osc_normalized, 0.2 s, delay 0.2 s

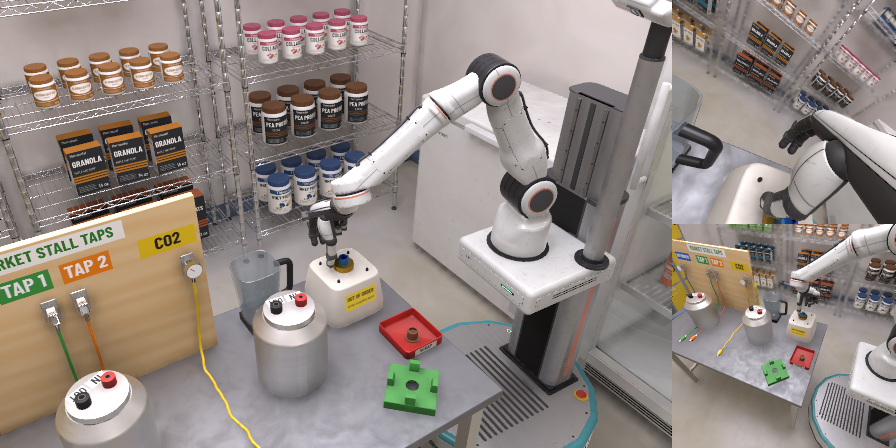R 552 -235 154, 0 1 -100, -14 -99 -1, 85, tips 26 13 177, 34 119 178, 9 120 178, -14 57 94, -30 55 84. Base. Camera 1150 932 1120, -40 -73 -56, -88 48 0

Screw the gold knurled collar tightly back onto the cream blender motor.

[-0.129, 0.014, -0.002, 0.000, 0.000, 0.000, -0.20, -0.022, -0.006, 0.000, 0.000, 0.000, 0.000, 0.000, 0.000, 0.000, 0.000, 0.000, 0.000, 0.000, 0.000, 0.000, 0.000, 0.000, 0.000]
